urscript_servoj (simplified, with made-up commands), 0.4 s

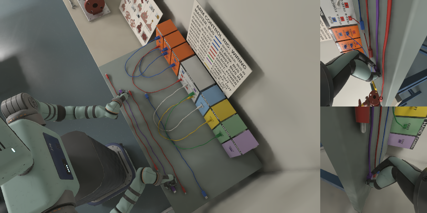R joints 4 20 -25 98 -12 -89 43, 419 -332 831, 1 -77 -64, 100 2 0, 6, tips 13 25 104, 13 50 105, 5 37 57. L joints 3 14 -25 97 -17 -91 43, 412 304 831, 0 76 -65, -100 -1 0, 4, tips 13 -28 104, 13 -53 105, 5 -37 58. Torso joints 345. Base. Camera 376 -250 2058, 16 28 -95, 88 -48 1
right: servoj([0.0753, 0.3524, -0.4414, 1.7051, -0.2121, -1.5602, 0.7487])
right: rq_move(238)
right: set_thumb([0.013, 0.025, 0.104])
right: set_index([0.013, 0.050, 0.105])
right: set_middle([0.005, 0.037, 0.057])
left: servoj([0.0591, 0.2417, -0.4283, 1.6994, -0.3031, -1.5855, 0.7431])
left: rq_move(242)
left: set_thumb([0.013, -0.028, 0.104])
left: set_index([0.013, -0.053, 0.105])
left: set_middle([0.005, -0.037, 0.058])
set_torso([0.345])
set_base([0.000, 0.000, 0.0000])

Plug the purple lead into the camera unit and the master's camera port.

right: servoj([0.0776, 0.3626, -0.4405, 1.7431, -0.1817, -1.5969, 0.7413])
right: rq_move(255)
right: set_thumb([0.014, 0.035, 0.102])
right: set_index([0.015, 0.040, 0.102])
right: set_middle([0.005, 0.037, 0.054])
left: servoj([0.0563, 0.2399, -0.4173, 1.7378, -0.2869, -1.6091, 0.7183])
left: rq_move(255)
left: set_thumb([0.014, -0.039, 0.101])
left: set_index([0.014, -0.042, 0.102])
left: set_middle([0.005, -0.037, 0.054])
